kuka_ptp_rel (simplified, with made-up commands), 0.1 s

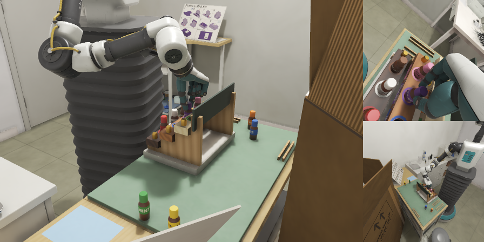R joints -3 35 117 68 -87 -52, 355 -255 152, 0 0 -100, 29 96 0, 6, tips 15 31 124, 16 60 125, 7 45 62, -10 42 56, -22 42 51. Torso joints 450. Base. Camera 586 -1083 513, -27 86 -43, 96 29 0

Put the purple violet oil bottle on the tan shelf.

PTP_REL {A1 -0.10, A2 -0.04, A3 -0.12, A4 -0.04, A5 0.11, A6 -0.17}
GRIP(0.0)
SET_thumb({thumb_x -0.5, thumb_y -5.6, thumb_z 1.6})
SET_index({index_x -1.1, index_y 4.8, index_z 1.6})
SET_ring({ring_x -0.3, ring_y 1.2, ring_z -0.1})
